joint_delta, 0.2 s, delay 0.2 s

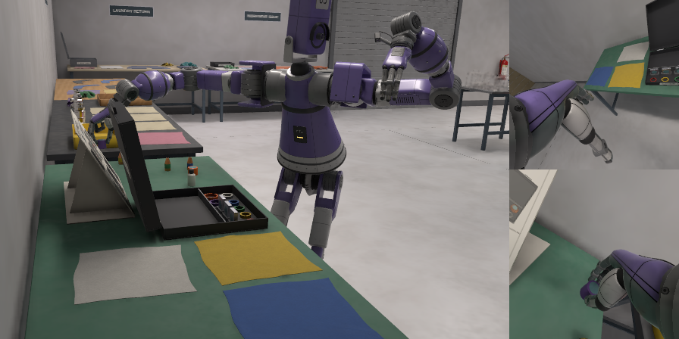R joints 117 106 -98 82 69 -51 37, 331 -717 114, 0 0 -100, 61 -79 0, 25, tips 15 26 124, 24 67 125, 6 66 126, -10 43 56. L joints 40 91 37 121 98 -102 32, 351 364 383, 0 0 -100, -100 0 0, 96, tips 15 12 123, 21 -106 124, 4 -106 125, -13 -107 122. Torso joints 436. Base. Camera 1854 599 556, -88 -38 -27, -41 91 3

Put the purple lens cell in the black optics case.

R497561514683450460566485t501514496i499494499m500492497r500500500 L499498499501498500500500 T501 B500500500
